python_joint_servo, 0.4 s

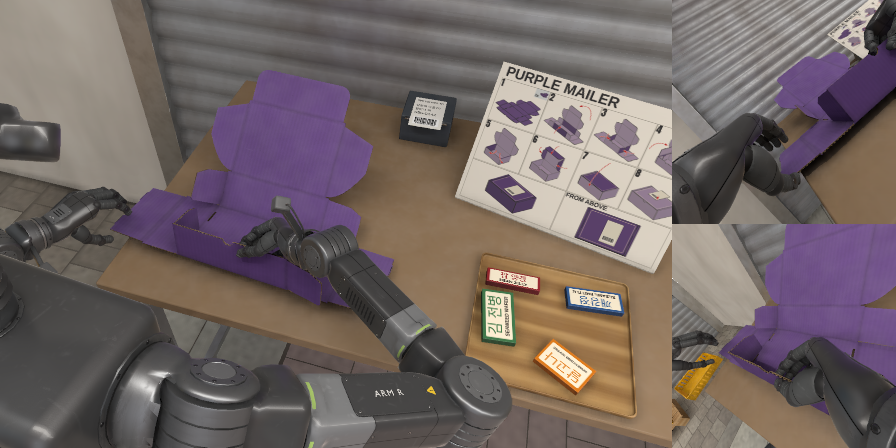R joints 55 51 -65 115 77 -39 63, 419 -34 864, -33 76 -56, 94 25 -21, 0, tips 17 42 123, 22 55 124, 4 54 123, -12 51 120, -27 55 109. L joints -20 34 8 135 36 -33 1, 408 246 841, 57 -19 -80, -75 26 -61, 50, tips 15 -14 125, 21 -79 126, 4 -80 125, -12 -80 122, -28 -82 110. Torso joints 237. Base. Camera -135 -420 1651, 64 23 -74, 35 -94 1
right.servo_j([0.960, 0.889, -1.143, 2.013, 1.351, -0.675, 1.095])
right.gripper.move(0.000)
right.move_thumb(0.017, 0.042, 0.123)
right.move_index(0.022, 0.055, 0.124)
right.move_middle(0.004, 0.054, 0.123)
right.move_ring(-0.012, 0.051, 0.120)
right.move_little(-0.027, 0.055, 0.109)
left.servo_j([-0.345, 0.595, 0.148, 2.360, 0.621, -0.570, 0.010])
left.gripper.move(0.050)
left.move_thumb(0.015, -0.014, 0.125)
left.move_index(0.021, -0.079, 0.126)
left.move_middle(0.004, -0.080, 0.125)
left.move_ring(-0.012, -0.080, 0.122)
left.move_little(-0.028, -0.082, 0.110)
torso.move(0.237)
base.move(0.000, 0.000, 0.000)

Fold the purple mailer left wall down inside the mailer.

right.servo_j([1.047, 0.849, -1.115, 1.934, 1.542, -0.817, 1.101])
right.move_thumb(0.013, 0.073, 0.104)
right.move_index(0.019, 0.036, 0.114)
right.move_middle(0.005, 0.050, 0.121)
right.move_ring(-0.012, 0.048, 0.118)
right.move_little(-0.027, 0.055, 0.108)
left.servo_j([-0.280, 0.609, 0.107, 2.306, 0.631, -0.566, 0.005])
left.move_thumb(0.015, -0.013, 0.124)
